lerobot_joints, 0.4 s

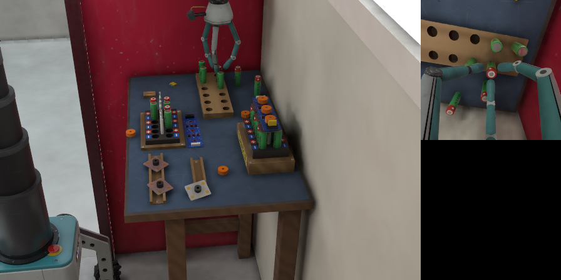R joints 70 -20 -92 35 74 -78 -11, 620 203 69, 0 0 -100, 36 93 0, 27, tips 0 -20 199, 17 10 200, -17 10 199. Torso joints 456. Camera 410 -1320 804, 10 83 -55, 99 -12 -1
{"j1.pos": 70.2, "j2.pos": -20.4, "j3.pos": -91.7, "j4.pos": 35.4, "j5.pos": 74.3, "j6.pos": -77.8, "j7.pos": -11.2, "grip.pos": 15, "thumb_x.pos": 0.0, "thumb_y.pos": -19.7, "thumb_z.pos": 199.5, "index_x.pos": 17.1, "index_y.pos": 10.3, "index_z.pos": 199.7, "middle_x.pos": -17.1, "middle_y.pos": 9.8, "middle_z.pos": 199.4, "t1.pos": 455.7}

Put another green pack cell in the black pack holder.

{"j1.pos": 70.2, "j2.pos": -20.4, "j3.pos": -91.7, "j4.pos": 35.3, "j5.pos": 74.3, "j6.pos": -77.8, "j7.pos": -11.3, "grip.pos": 9, "thumb_x.pos": 0.0, "thumb_y.pos": -13.2, "thumb_z.pos": 199.5, "index_x.pos": 11.0, "index_y.pos": 6.6, "index_z.pos": 199.7, "middle_x.pos": -13.1, "middle_y.pos": 7.8, "middle_z.pos": 199.4, "t1.pos": 455.7}
